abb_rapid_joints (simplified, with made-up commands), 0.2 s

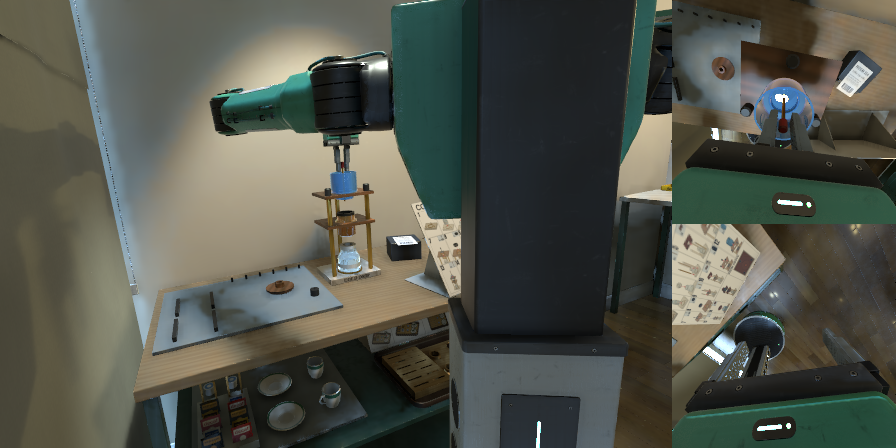R joints 123 69 -106 116 -73 98 -134, 480 -368 471, 0 0 -100, 0 -100 0, 110. L joints 94 56 -88 99 93 -96 75, 595 333 384, 0 1 -100, 52 -85 -1, 19. Torso joints 740. Base. Camera -578 164 461, 96 17 -22, 16 -98 -7
T_ROB_R: MoveAbsJ [122.7,69.2,-106.1,115.6,-73.5,98.3,-134.1], v10, fine, tool0;
T_ROB_R: g_MoveTo 110.0;
T_ROB_L: MoveAbsJ [94.4,55.9,-87.9,99.3,92.8,-95.6,74.8], v10, fine, tool0;
T_ROB_L: g_MoveTo 18.9;
Set_torso [740.3];
Set_base [0.0,0.0,0.0];

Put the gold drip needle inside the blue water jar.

T_ROB_L: g_MoveTo 23.8;
